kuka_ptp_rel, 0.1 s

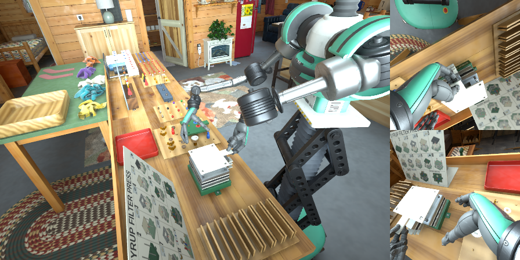R joints 30 22 -33 68 76 -67 2, 476 -61 114, -49 55 -68, 85 45 -25, 96, tips 15 -12 123, 21 106 124, 4 106 125, -13 107 122, -28 104 102. L joints 69 3 -121 97 44 -101 -35, 335 53 116, 76 62 -21, 23 5 97, 0, tips 17 -44 121, 23 -57 124, 6 -56 123, -10 -43 56, -22 -42 51. Torso joints 437. Base. Camera 418 741 719, 7 -81 -58, -100 -4 -5

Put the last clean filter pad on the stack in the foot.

L: PTP_REL {A1 -0.38, A2 0.04, A3 -0.19, A4 -0.52, A5 -0.27, A6 0.63, A7 -0.09}
L: GRIP(0.4)
